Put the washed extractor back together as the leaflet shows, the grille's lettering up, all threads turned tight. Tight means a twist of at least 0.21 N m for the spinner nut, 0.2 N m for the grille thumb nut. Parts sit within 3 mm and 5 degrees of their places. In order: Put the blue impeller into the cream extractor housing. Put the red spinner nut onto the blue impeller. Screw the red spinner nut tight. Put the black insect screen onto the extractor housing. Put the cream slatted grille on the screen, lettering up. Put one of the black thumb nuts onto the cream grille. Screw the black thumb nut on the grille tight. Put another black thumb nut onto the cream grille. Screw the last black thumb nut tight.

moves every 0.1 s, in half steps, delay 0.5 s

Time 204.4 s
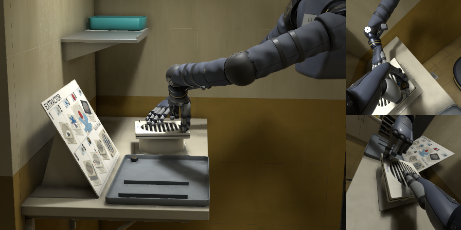C513 R499631771497598479446481418029t556604574i527643597m504653602r483645597l460623585e584574822 L510619730500600500488500401017t516470624i525440626m506437625r490460565l479461558e547556642

L498502502498544500500t501470488i496517493m500512494r500499497l500499498
Rr500497503 L500500502498542500500t499471488m500511495l500500498
L500500502500538500500t497471488i497518493r500499498l500499498
L500500502500524500500t495471488r500499498l500499498
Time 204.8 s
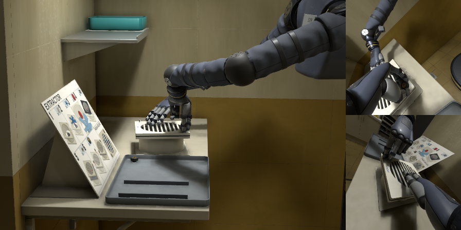C513 R498631771497598479446481418029t556604574i527643597m504653602r483645597l460623585e584574822 L510619730500600500474500403015t517469624i525440626m506438625r490460561l479460555e547557646

Rr500497504
Lt492471487m500508496r499499499l500499499
Rr499497504
L498502502500504500500
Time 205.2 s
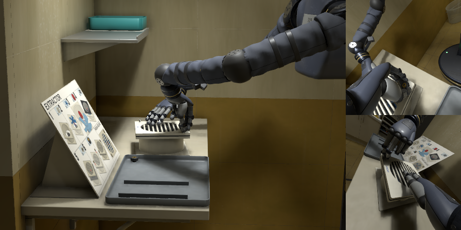C513 R498631771497598479446481418029t556604574i527643597m505653602r483645597l460623585e584574822 L510619731500600500446500416014t522469624i523439626m506440624r490459558l479460553e546556656

Rm498486514r500498503 L498502502500514500500t492472488i496516494m501510496r500498499
L499500504500524500500
Rr500499502 L497500504500528500500
Rm498485514r500498502 L497500504500526500500t490472488m500511495
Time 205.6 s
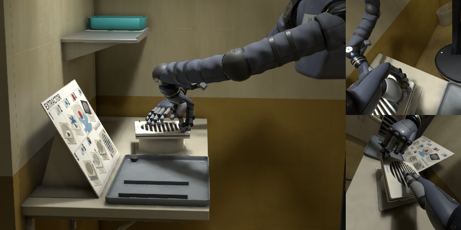C513 R498631771497598479446481418029t556604574i527643597m504653602r482645598l460623585e584574822 L510619730500600500443500418013t521468624i525440626m505439624r490458557l478458551e546556658

Rm498484514 L497500504500516500500
Rr500497503
Rm498486513r500499501 Lt488472488
Rm498487512 L497500504500502500500
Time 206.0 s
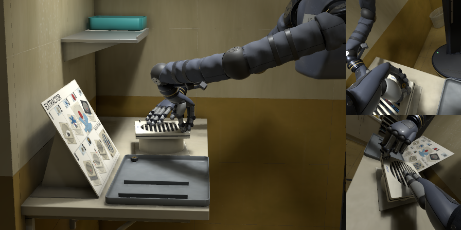C513 R499631771497598479446481418029t556604574i527643597m504654602r482645598l460623585e585574822 L511619730500600500433500426013t522468624i524440626m506438624r490457556l478458551e547554664

Lt492480492i498511496m500508496
Rr499500499 Lt498494498i500503499m500503499
Rm498488511r499499499 Lt501501500i500499500m500499500
Rr499500499 Lt501502500i500497500m500498500
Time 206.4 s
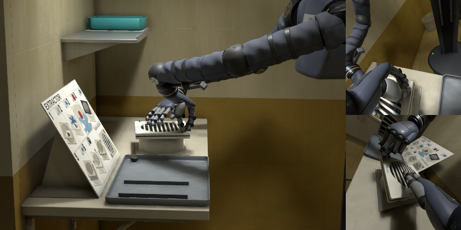C513 R498631771497598479446481418029t556604574i527643597m504652603r483643600l460623585e585574822 L511619730500600500428500431013t521468624i524441626m505438624r490457556l478458551e547554667

Rr500500498 Lt499502500i499496500m500496500
Rr499501497 Lt498503500i500495500m500495500
Rr499502496 Lt495509500i500489500m501491501r500500503l500500503
Rr499502495 Lt493509500i500491500m501494501r500501504l501502505
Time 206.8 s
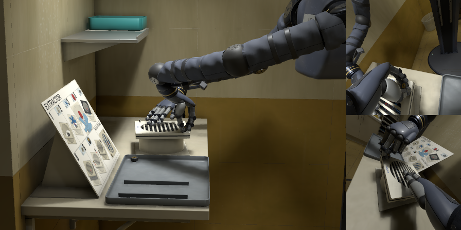C513 R498631771497598479446481418029t556604574i527643597m504653603r482644599l460623585e585574822 L511619730500600500427500431016t522470624i524440626m505438624r490457556l478458551e547554667

Rm498488512r499503494 Lt493507500i500494500m501496501r500503507l501502506
Rr499503493 Lt497501500r500502504l500501503
Rr500500499 Ll500500502
Rm498486514r501500502 Lr500500502l500500502
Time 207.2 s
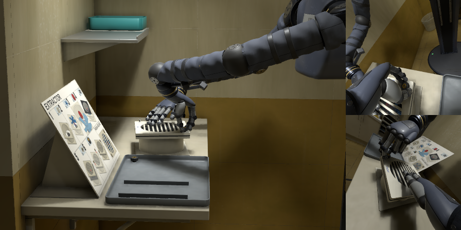C513 R499631771497598479446481418029t556604574i527643597m504653602r482645598l460623585e585574822 L511619731500600500427500431027t521474624i524433626m505432625r490457556l478458552e547553667

Rr501499503 Lt500499500
Rm498485514r501498504 Lr500500502
Rr500497504 Lr500500502l500501501
Rm498484515
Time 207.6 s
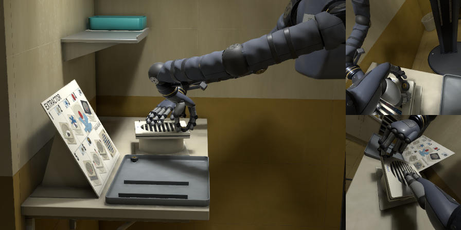C513 R499631771498598480446482418030t556604574i527643597m504655600r481648591l460623585e584574822 L511619731500600500427500431037t515480624i524427626m506428626r490459562l478460557e547553667

Ll501501501
Rr500498502 L498502502500498500500r500501501
L498502502500494500500
Rm498484515r500498503 L496500499500482500500e494502468
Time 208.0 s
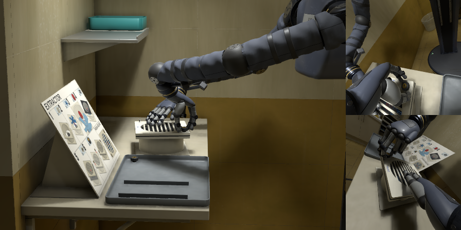C513 R499631771498598480446482418030t556604574i527643597m504654601r482646596l460623585e584574822 L511619731500600500427500431036t515479624i524427626m506428626r490459565l478460559e547553667

L498496500500466500500
Rr500497503 L498496500500444500500
Rr500499501 L498498500500424498500e497510404
Rm498484515r500499501 L496500499500416498500
Rr500497503 L498500500500416500500
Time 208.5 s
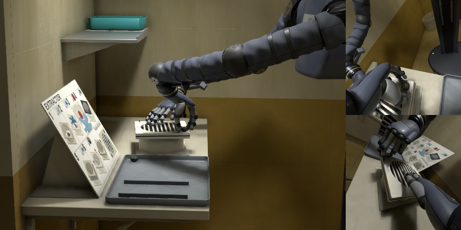C513 R499631771497598480446481418030t556604574i527643597m504654601r482646596l460623585e584574822 L510619731500600500430500429036t515479624i524427626m506428626r490460566l479461560e547554664

Rr500497503 L500500500500418500500
L500502502502422500500e505498454
L500502502502426498500e518530471
L500502502502424498500e527554485
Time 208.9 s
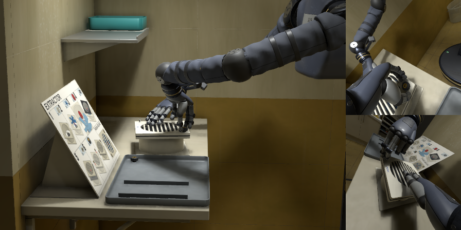C513 R499631771497598480446481418030t556604574i527643597m504654601r482646596l460623585e584574822 L510618730500600499468499405036t515479624i524427626m506428626r490460566l479461560e546555646

L496502499500418500500
L496502501500412500500
L495502503500408500500
L497506504498416502500
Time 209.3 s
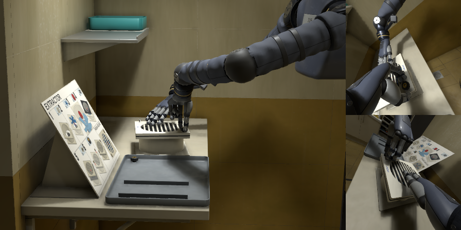C513 R499631771497598479446481418029t556604574i527643597m504653602r482645597l460623585e584574822 L511618730500600500526500403036t515479624i524427626m506428626r490460566l479461560e548556636

Rr500497503 L496510501498430502500
L496510499498454500500
L498506500498480500500
hold
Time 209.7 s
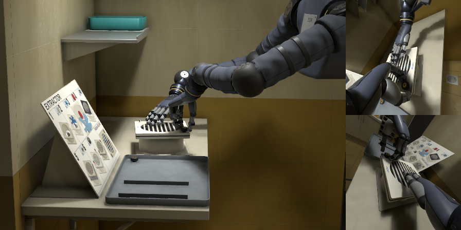C513 R499631771497598479446481418029t556604574i527643597m504653602r482645597l460623585e584574822 L511618730501600501577500436036t515479624i524427626m506428626r490460566l479461560e553567638

Rr501497504 L498504500
hold
hold
Rr500497503 Lt500495500i500506500m500506500
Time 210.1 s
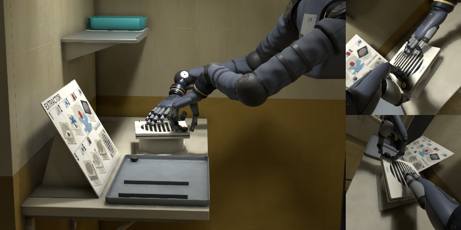C513 R499631771497598479446481418029t556604574i527643597m504653602r482645597l460623585e584574822 L510619731500600501597500474036t515479624i524427626m506428626r490460566l479461560e555572645

hold
Li500506500m500506500
Rm498485514 Lt500496500i500506500m500506500
Rr500498503 Lt500496500i500506500m500506500
Li500506499m500501499
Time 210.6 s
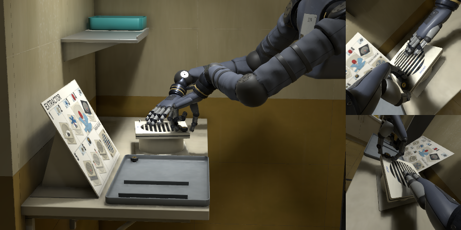C513 R498631771497598479446481418029t556604574i527643597m504653602r483645598l460623585e584574822 L510619731500600501597501474034t515478624i524428626m506429626r490460566l479461560e555572645

Lt500496500i500507499m500500499
Rr500499502 Lt500493499i499505499m500506498r500500499l500500499
Lt501482494i498510497m500512496r500500497l500500498
Rr500497503 Lt503472489i497515494m499517493l501500497
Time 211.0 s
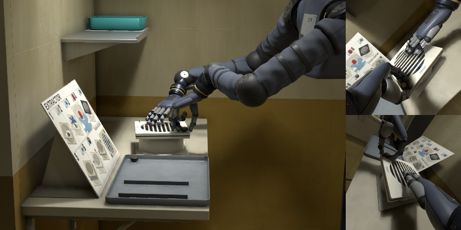C513 R498631771497598479446481418029t556604574i527643597m504653602r482645597l460623585e584574822 L510619730499600501597501474021t515472624i524437626m506436626r490460566l479461560e555572645

L498502500500504498500t503469486i497517493m499518492r500500497
Rr500498502 L498502500500520498500t503469486i497518493m499519491r500500497l501499497
L498502500500538500500t503472488i497516494m499518492r500500497
Rm498486513r499499500 L498502500500544500500t501474490i497515495m499516494r500500497l500500498e488478469
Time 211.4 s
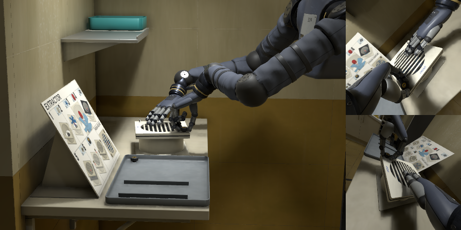C513 R499631771497598479446481418029t556604574i527643597m504653602r483645598l460623585e584574822 L510619731500600501597501474018t515470624i524439626m507437626r490460565l479461559e555572645

L500502502500542500500t500472488i497516494m498516493r500500497l500500498
Rr499499500 L500502502500542500500t498469487i497518493m499516493l500500498
Rm498487513r499499499 L500502502500542498500r500499497l500499498
Rm498487512r499499499 L502502502500542498500t495469486i497519492m500514493l500499498
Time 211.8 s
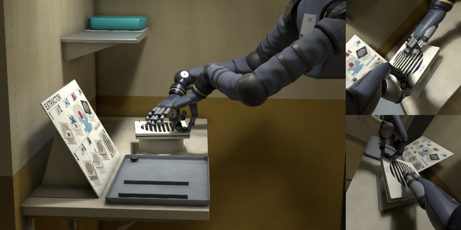C513 R498631771497598479446481418029t556604574i527643597m504653603r483644599l460623585e584574822 L510619730500600501592500461015t518469624i524439625m507438625r490460561l479460555e555570642

Rr499500498 L502502502500538498500t493469486
Rr499501497 L502502502500524498500
Rr499502495 Lt490469486r499499499l500499499
Rr499503494
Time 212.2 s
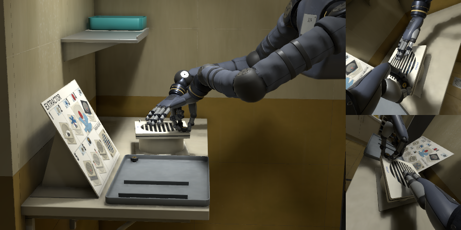C513 R498631771497598479446481418029t556604574i527643597m504653603r483644599l460623585e585574822 L510619730500600500576501435014t523469624i523439626m505441625r490460558l479460553e552566637

Rm497487512r499502494 Lt489469486m500512494r500498499
Rr500501498 Lt493478492i499514495m500509496r500499500
Rr501498503 Lt497493498i500504499m500503499r500501500
Rm497485514 Lt500501500i500499500m500499500
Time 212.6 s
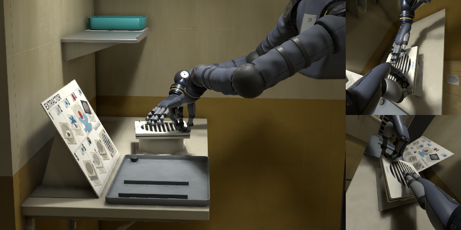C513 R498631771497598479446481418029t556604574i527643597m505653602r482646597l460623585e585574822 L510619730500600501564500423014t524469624i523438626m506441625r490459557l478459552e551564636

Rr500498504 Lt500502500i499498500m500498500r500501500
Rr500497504 Lt499503500i499497500m500497500
Rm497485514r500497504 Lt499504500i500496500m500495500r500500501l500501501
Rr500499502 Lt495509500i500490499m500488499r500500504l501502503
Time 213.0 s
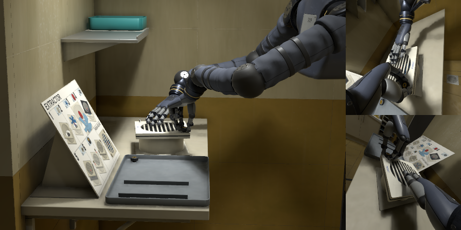C513 R499631771498598480446481418030t556604574i527643597m504654601r482647593l460623585e584574822 L510619730500600501564500423015t524469624i523438626m506441625r490458556l478458551e551564636

Rm498485514r500499502 Lt494507500i501490499m501487499r500501503l501502505
Lt493504500i501492499m501492499r500501506l500500504
Rm498485515 Li501499500m501499500l500500502
Ll500500502
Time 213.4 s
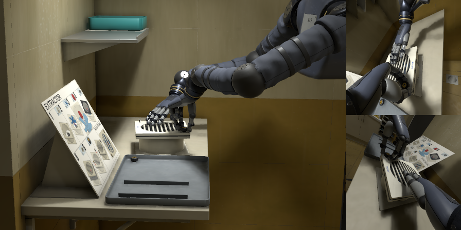C513 R499631771497598480446481418030t556604574i527643597m504654601r482645596l460623585e584574822 L510619730500600501564500423022t524472624i522435626m506437626r490459556l478459551e551564636

Li500503501m500502501r500500502
Rm498485514 Lt499500500r500500502l500500502
Rm498486513r501498502 Li500501500
Lr500499502l500500502
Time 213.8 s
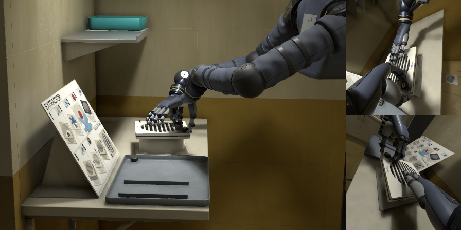C513 R499631771497598480446481418030t556604574i527643597m504654601r482646597l460623585e584574822 L511619731501600501563500423038t517479624i524425625m506426625r490460562l478460556e551564636

R504512503m498485514 L498498500
R504492503 L498486500
R504468503m498485514r500498502 L498472500
R502452502r500500501 L500466500
R502448500m500490508r500501499 L500470500
R502466500m501504497r500501499 L500480500
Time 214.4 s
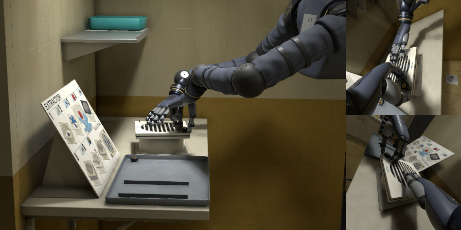C513 R499631771497598479446481418030t556604574i527643597m504654602r482645597l460623585e584574823 L510619731501600501563500423036t515479624i524428625m507428625r490460566l478460559e551563636

R500488500m502511491r499502497
Rm502512489r499503497
Rm501507493
Rm500505494
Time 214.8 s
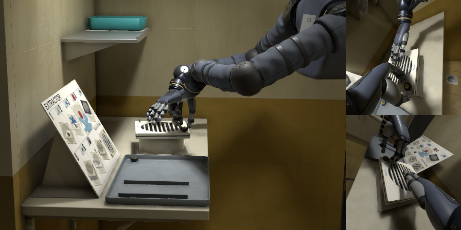C513 R499624771500598482446485417022t556604574i527643597m502639615r483644598l460623585e584569826 L510614731501600501563500423036t515479624i524428625m507428625r490460566l478460559e550561635

Rr500501498
Rr500500499 L504500499
Rr500499501
Rr500499501
